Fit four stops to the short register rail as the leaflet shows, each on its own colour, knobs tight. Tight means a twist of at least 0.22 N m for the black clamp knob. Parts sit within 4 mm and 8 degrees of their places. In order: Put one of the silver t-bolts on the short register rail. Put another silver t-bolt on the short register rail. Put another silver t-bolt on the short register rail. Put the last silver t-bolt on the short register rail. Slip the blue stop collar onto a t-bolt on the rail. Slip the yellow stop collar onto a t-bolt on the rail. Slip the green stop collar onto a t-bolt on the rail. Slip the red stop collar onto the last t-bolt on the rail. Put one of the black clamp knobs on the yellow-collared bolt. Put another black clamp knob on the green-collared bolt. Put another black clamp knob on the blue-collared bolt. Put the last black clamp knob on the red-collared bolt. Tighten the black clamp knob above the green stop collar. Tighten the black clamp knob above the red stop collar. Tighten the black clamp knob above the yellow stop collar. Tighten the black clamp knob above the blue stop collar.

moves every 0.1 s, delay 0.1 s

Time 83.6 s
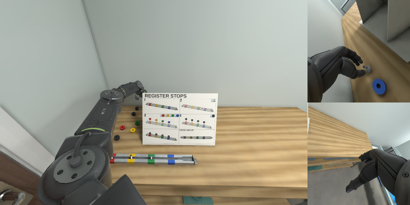C535 R622561242500600500571500570081t513490603i518589604m503590605r489590602l476588586e604537153 L497628411500600500400500498015t513474605i520447605m506446606r492466556l482467550e456568344

L500510497t500495500i500505500m500506500
L500504498t500494500i500505500m500506500
Lt500494500i500506500m500506500
Lt500499499i500506499m499501499
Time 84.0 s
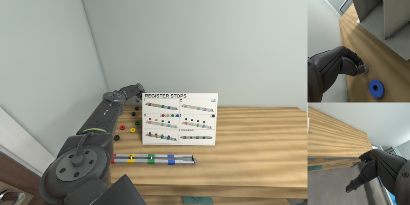C535 R622561242500600500571500570081t513490603i518589604m503590605r489590602l476588586e604538152 L497631411500600500400500499004t513469605i520452606m506452606r492466556l482467550e457570344

Lt501494498i499502499m499503498
Lt501489496i499502498m499505497r500500498l500500498
Lt501492497i499500499m500504498
Lr500500497
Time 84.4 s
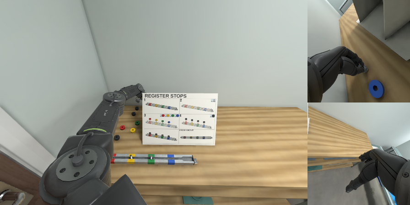C535 R622561242500600500571500570081t513490603i518589604m503590605r489590602l476588586e604538153 L497631411500600500400500499002t513467605i520453605m505453605r492466555l482467549e457570344

Lt500495498i499503499l501500498
Lm500503499r500500498
hold
L500494499500501500500
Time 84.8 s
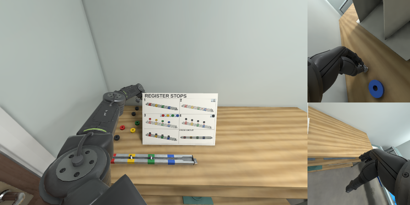C535 R622561242500600500571500570081t513490603i518589604m503590605r489590602l476588586e604537153 L497631411500600500400500499002t513467604i520453605m505453605r492466552l482467547e457570344

L500484499500502500500t500494498r500499498l500499499
L500467499500503500500
L499448499500503500500e492473500
L498433499500500500500
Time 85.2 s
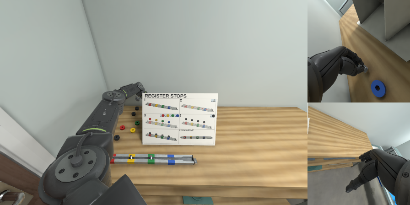C535 R622561242500600500571500570081t513490603i518589604m503590605r489590602l476588586e604537152 L497625411500600500400500501002t513467604i520453605m505453606r492465550l482466546e455565344

L497425499500496500500
L498423499500492500500t500493498m500504498
L499423498500488500500t500492498m500505498l500500499
L502423496500486500500i499504499r499499499
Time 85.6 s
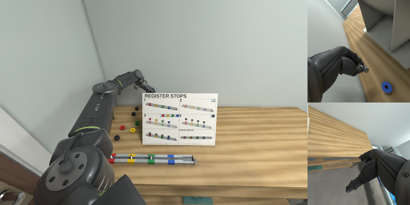C535 R622561242500600500571500570081t513490603i518589604m503590605r489590602l476588586e604538153 L497600411500600500400500496002t513467604i520453605m505453605r492465550l482466546e449555343

L506424491500486500500r499499498e489470494
L511426486500486500500
L517429479500486500500l500500499
L524434471500487500500
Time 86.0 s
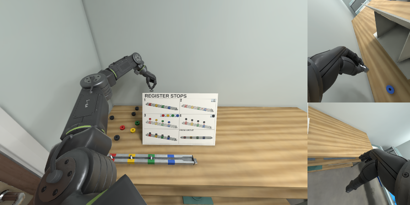C535 R622561242500600500571500570081t513490603i518589604m503590605r489590602l476588586e604537153 L499575408500600500402500480001t513467605i520453606m505453606r491464549l482466544e445545340

L531440464500488500500
L537450456500490500500
L543461449500492499500e496481493
L546475443500494499500e497482494
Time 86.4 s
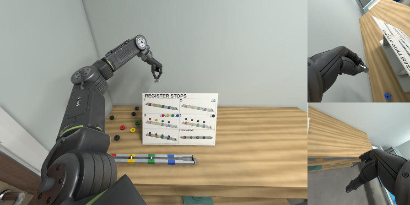C535 R622561242500600500571500570081t513490603i518589604m503590605r489590602l476588586e604537153 L510556396499600500406499467001t513467605i520453606m505453606r491464548l482466544e443539338

L546489439e498486495
L545503437499500500500e502492498
L543515437499503500500e503497500
L540526438499505499500e504501502
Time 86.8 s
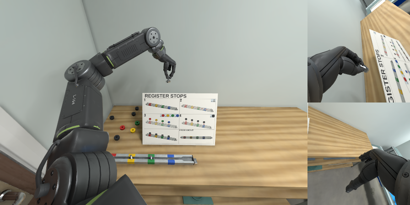C535 R622561243500600500571500570081t513490603i518589604m503590605r489590602l476588586e604537153 L524552379499600501407500463001t513467605i520453606m505453606r491464548l482466544e442536337

L536536440499507499500e504504503
L530544442499509499500e505510505
L525551446499510500500e506512506
L520556449499511500500e506514506
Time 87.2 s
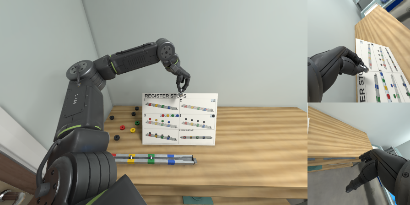C535 R622561243500600500571500570081t513490603i518589604m503590605r489590602l476588586e604537153 L538564357499600502404500471001t513467605i520453606m505453606r491464548l482466544e444537338

L516560453498512500500e506514506
L511563456498513499500e506516506
L507565460499514499500e506517506
L502568463499514500500e506518506
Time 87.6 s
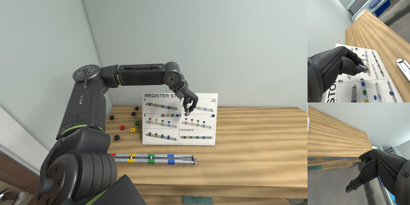C535 R622561243500600500571500570081t513490603i518589604m503590605r489590602l476588586e604537153 L543584341499600501401500484001t513467605i520453606m505453606r491464548l482466544e446542340

L499569465499515500500e509519506
L498569469499514500500
L497567473499512500500
L497557480499509499500
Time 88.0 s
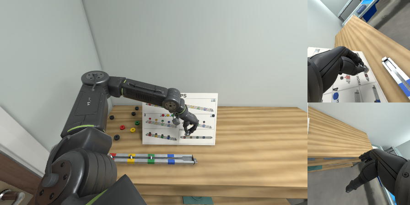C535 R622561243500600500571500570081t513490603i518589604m503590605r489590602l476588586e604537153 L544607330499600501400499500001t513467605i520453606m505453606r491464548l482466544e449548342

L497543488
L498528494
L498516498500501500500
L499508499t501494498i500502499m500504498
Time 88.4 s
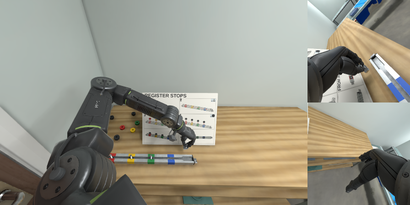C535 R622561242500600500571500570081t513490603i518589604m503590605r489590602l476588586e604537153 L543621326500600500400500506001t513467605i520453606m505453606r491464548l482466544e451553343

Lr500500501l500500501
hold
Lt499494498i499503499m499503499
hold
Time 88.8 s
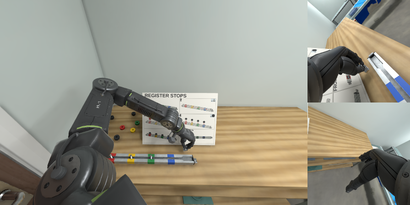C535 R622561242500600500571500570081t513490603i518589604m503590605r489590602l476588586e604537153 L543623326500600500400500507002t514467605i520453605m506453606r491464549l482466544e451554343

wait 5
L499500500
hold
hold
hold
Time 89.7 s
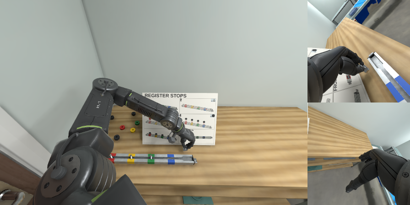C535 R622561243500600500571500570081t513490603i518589604m503590605r489590602l476588586e604537153 L543623326500600500400500507001t513467605i520453605m505453606r491464549l481466545e451554343

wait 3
L500499493500504500500
L502499486500508500500
L504499477500512500500
L505500473500515500500e516494503
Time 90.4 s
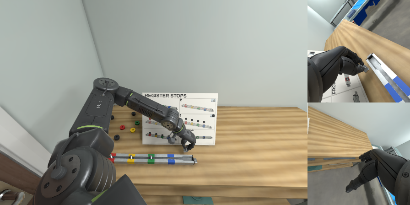C535 R622561242500600500571500570081t513490603i518589604m503590605r489590602l476588586e604537153 L544623324500600500401500512001t513467605i520453605m505453606r491464549l481466545e452553344

L505504476500513500500
L503508483500510500500
L501512491
L499514496
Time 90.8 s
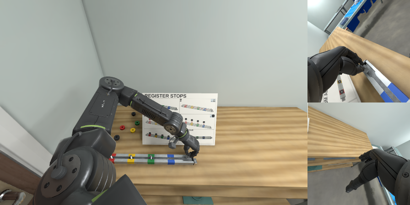C535 R622561243500600500571500570081t513490603i518589604m503590605r489590602l476588586e604538153 L545625316499600500404499526001t513467605i520453605m505453606r491464549l481466545e458553345

L499513499
L498510499
L495506499
L492503499
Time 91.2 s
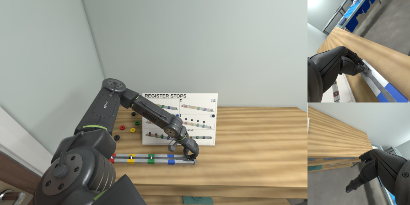C535 R622561242500600500571500570081t513490603i518589604m503590605r489590602l476588586e604538153 L545629316499600500404499527001t513467605i520453605m505453606r491464549l481466545e458555345

L487502500
L483501500i499504499m501504498r500501501
L477501500t500494498l501500500
L472500500t500493498m500505498r500500499e468510493
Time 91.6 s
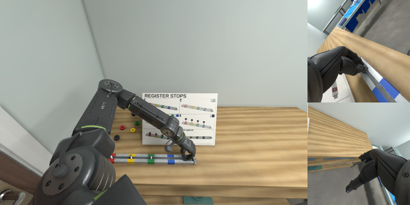C535 R622561243500600500571500570081t513490603i518589604m503590605r489590602l476588586e604538153 L541629316500600500404500527001t513466604i520453606m505453606r491465550l481466545e455556345

L463500501m500504498e457510488
L456500501l500500499e451510483
L460500500e456507483
L470500499e467505486
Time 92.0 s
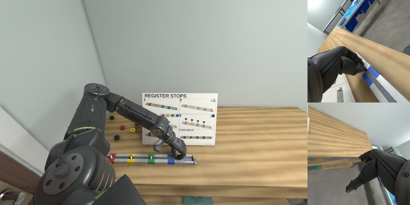C535 R622561243500600500571500570081t513490603i518589604m503590605r489590602l476588586e604538153 L529629316500600500404500527001t513466605i520453606m505453606r491465549l482466544e442558341

L483500499
L491500500
Lt500495498i499503499m500503498
Ll501500501
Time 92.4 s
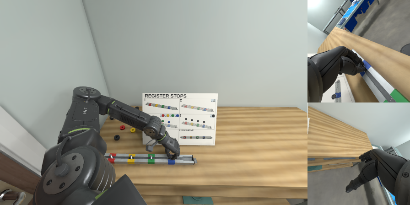C535 R622561243500600500571500570081t513490603i518589604m503590605r489590602l476588586e604537153 L523629316500600500404500527001t513466605i520453606m505453606r491465549l482466544e433560337

Lr500500501
hold
Ll500500501
hold
L499499499t500497499i500502499m500502499
L499498499t500499500i500499500m500500501
L499493499t500501500m500499500l500500499
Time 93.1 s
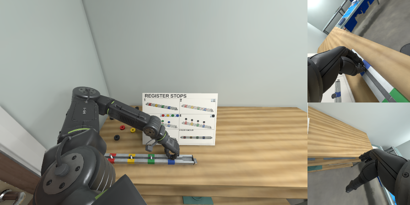C535 R622561243500600500571500570081t513490603i518589604m503590605r489590602l476588586e604537153 L523629316499600500404499527002t513467604i521452606m505452606r491465550l482466545e433560337

L499485500t500502500i500498500m500498500
L502474502t500503500i500498500m500497499
L507465506500498500500t500503500i500497500m500497500
L511463509500496500500t500508500i499492500m500492500r500500502l501501502
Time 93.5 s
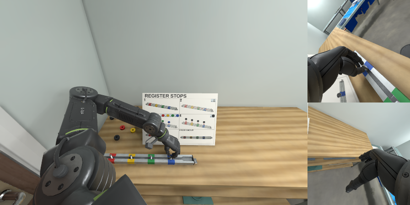C535 R622561243500600500571500570081t513490603i518589604m503590605r489590602l476588586e604537153 L524622317500600500404500526008t513470605i521450606m505449605r491465550l482466544e432558336

L512469510500496500500t500508500m500494500r500502503l501501503
L509479508500497500500i500496500l500500503
L505489505r500501504l500500503
hold
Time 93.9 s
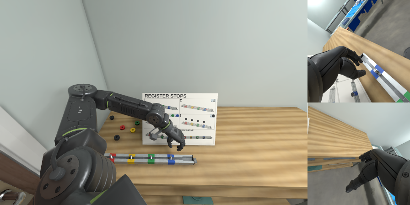C535 R622561243500600500571500570081t513490603i518589604m503590605r489590602l476588586e604537153 L527614320499600500403499523022t513477605i520443606m505443605r492467553l482467548e433556337

Lr500500502
Ll500500501
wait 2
Lt499504501i499495501m500503498
Lt499513502i497484502m499514488
Lt500524500i495475500m499518475
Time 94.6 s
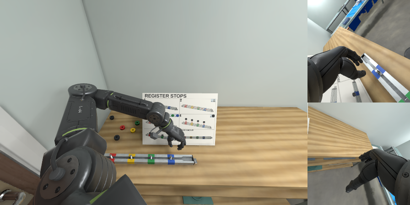C535 R622561243500600500571500570081t513490603i518589604m503590605r489590602l476588586e604537153 L528614320499600500403499522024t513480605i520441606m505445604r492467555l482467550e433556337

Lt501527498i496474497m500515465
Lt500521497i495483496m501507471
Lm501502486
Lm500501495
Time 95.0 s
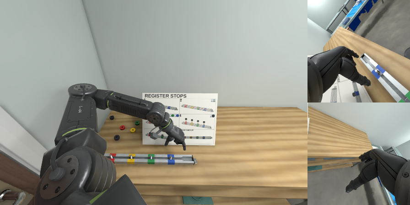C535 R622561243500600500571500570081t513490603i518589604m503590605r489590602l476588586e604537153 L528614320499600500403499522055t513506604i515414605m505463569r492467555l482467550e433556337

Lm500500497
L500498500t500498501i499508502
L503491504500499500500t500492501i500513501
L507481510500498500500t500489501i500516501
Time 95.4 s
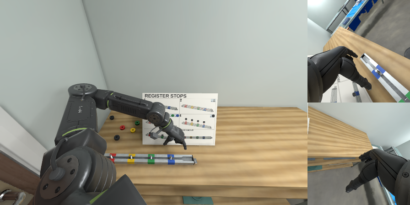C535 R622561243500600500571500570081t513490603i518589604m503590605r489590602l476588586e604537153 L528613321499600500403499522055t512508604i512419605m505464563r492467555l482467550e433556337

L514466519500496500500t500489501i500512500
L518453528500494500500i500505500
L518443536500492500500t500496499i500503500
L515439541500491500500t500496498e512478503
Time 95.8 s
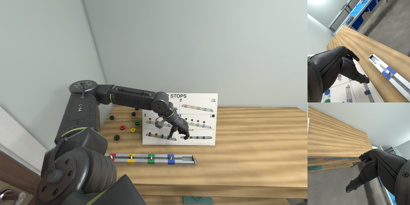C535 R622561243500600500571500570081t513490603i518589604m503590605r489590602l476588586e604537153 L533599329499600500401499516037t512497605i513430605m505464563r492467555l482467550e437552338

L508439546500491499500t500499500
L502442550501490499500t500498500i500506500m500500499
L495445553501490500500i500501500m500499500
L491448555501489500500t500498500i500499500
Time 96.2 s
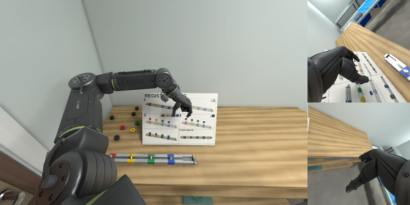C535 R622561243500600500571500570081t513490603i518589604m503590605r489590602l476588586e604537153 L535582344500600500400500506034t512495605i513433605m505464562r492467555l482467550e439547339

L485453558501489500500t500497500
L480457560501489500500t500501500i500499500
L474464562501489500500t500497500i500505500m500501499e506489500
L469471564501490500500t500499500i500499500m500501500e506490500
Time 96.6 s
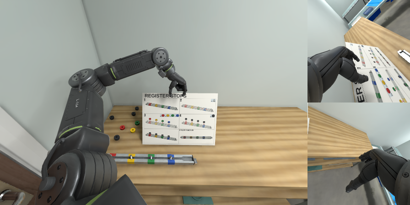C535 R622561243500600500571500570081t513490603i518589604m503590605r489590602l476588586e604537153 L531566363500600500400500494033t512493605i513431605m505463563r492467555l482467550e441543339

L464481565501490500500t500498500i500502500
L460492565501491501500i500497500
L455506562501492501500
L452520557501494501500
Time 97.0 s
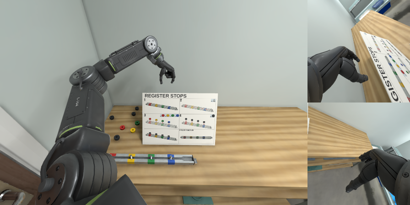C535 R622561242500600500571500570081t513490603i518589604m503590605r489590602l476588586e604537153 L517560388500600499402500482031t512491605i513431605m505464563r492467555l482467550e443541339

L451535549
L452547541
L455557532501501501500e491518499
L459563525501502501500
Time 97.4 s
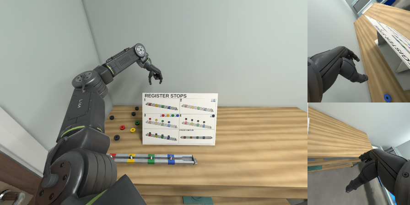C535 R622561242500600500571500570081t513490603i518589604m503590605r489590602l476588586e604537153 L503571402500600500402500480031t512491605i513431605m505464563r492467555l482467550e442545339

L463567517501504500500
L466570511501505500500
L469572506500505500500
L472572504500505501500
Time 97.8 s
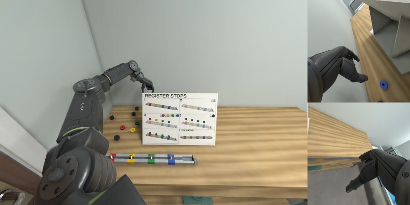C535 R622561242500600500571500570081t513490603i518589604m503590605r489590602l476588586e604537153 L490597408500600500401500485031t512491605i513431605m505464563r492467555l482467550e439555339

L477570502500505501500
L483565501e509519504
L489551500501502500500
L494536499
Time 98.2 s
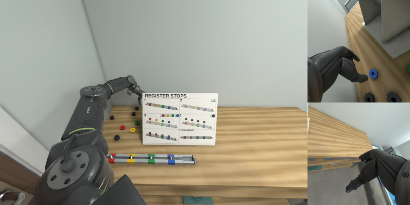C535 R622561242500600500571500570081t513490603i518589604m503590605r489590602l476588586e604537152 L483620409500600499401500490031t512491605i513431605m505464563r492467555l482467550e441561340

L497521499
L499511498
hold
hold
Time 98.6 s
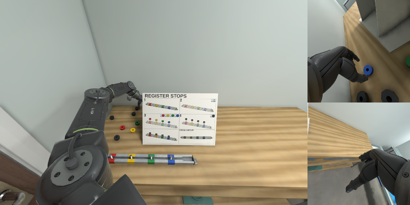C535 R622561242500600500571500570081t513490603i518589604m503590605r489590602l476588586e604538153 L483625409500600500400500490031t512491605i513431605m505464563r492467555l482467550e441564340

hold
hold
L500499499
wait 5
L500499498
hold
hold
hold
L500508499
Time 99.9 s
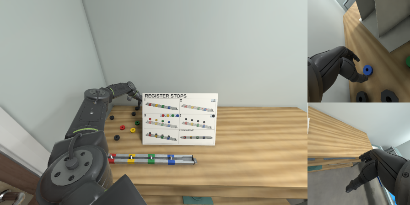C535 R622561242500600500571500570081t513490603i518589604m503590605r489590602l476588586e604537153 L483626409500600500401500490031t512491605i513431605m505464563r492467555l482467550e441564340

L501517499
L501524499
L501523499t500498500i500503500
L500517499t500496500i500505500
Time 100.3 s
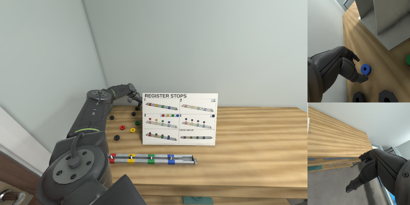C535 R622561242500600500571500570081t513490603i518589604m503590605r489590602l476588586e604537153 L483630409500600500401500490031t512491605i513431605m505464563r492467555l482467550e443566341

L499510499i500505500
L500505499t500496500i500505500
Lt500496500i500505500
Lt500496500i500505500
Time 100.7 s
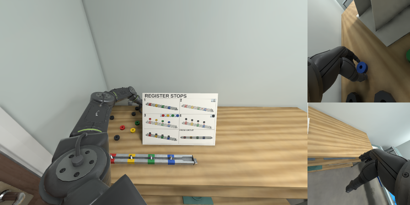C535 R622561242500600500571500570081t513490603i518589604m503590605r489590602l476588586e604537153 L483635409500600500401500490024t513487605i513437605m505464563r492467555l482467550e445569341

Lt500495500i500505500
Lt500495500i500505500
Lt500498499i500502499
Lt500494499i501506499m500500499
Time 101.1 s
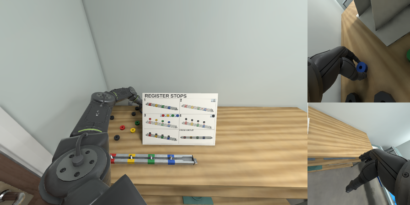C535 R622561242500600500571500570081t513490603i518589604m503590605r489590602l476588586e604537153 L483636409500600500401500490019t513484605i513440606m505464563r492467555l482467550e445569341

Lt500489497i501511497m500500497r500500498l501500498
L499493498t501487497i502512497
L499483498m500500497r500500497
L501466499500499500500i502512497m500500497l501500498
